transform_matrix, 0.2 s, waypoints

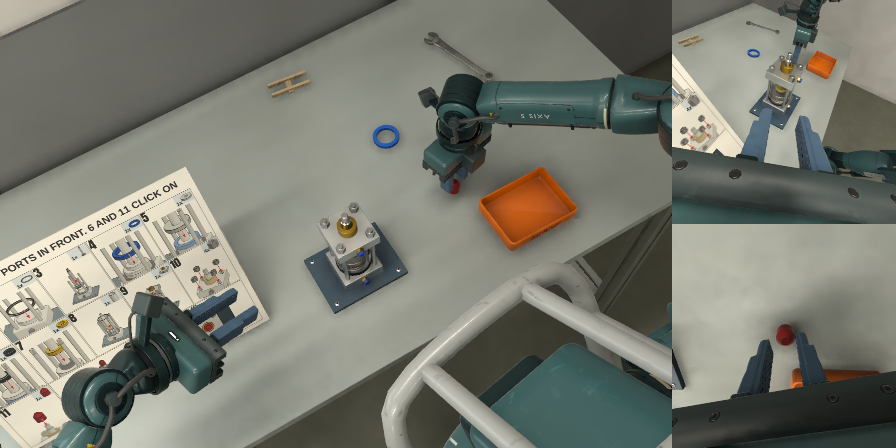R 532 -230 40, 1 0 -100, 26 -97 0, 27. L 422 180 223, 30 -83 -47, -94 -34 0, 28. Base. Camera 43 138 1019, 46 -14 -88, -47 -88 -11
right matrix: 0.965 0.262 0.008 0.532 0.262 -0.965 0.002 -0.230 0.008 0.000 -1.000 0.040; gripper: 0.027
left matrix: 0.162 -0.940 0.300 0.422 -0.444 -0.341 -0.828 0.180 0.881 0.001 -0.473 0.223; gripper: 0.028
base: 0.000 0.000 0.000

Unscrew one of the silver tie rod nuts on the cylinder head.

right matrix: 0.977 0.213 0.007 0.524 0.213 -0.977 0.002 -0.206 0.007 -0.001 -1.000 0.082
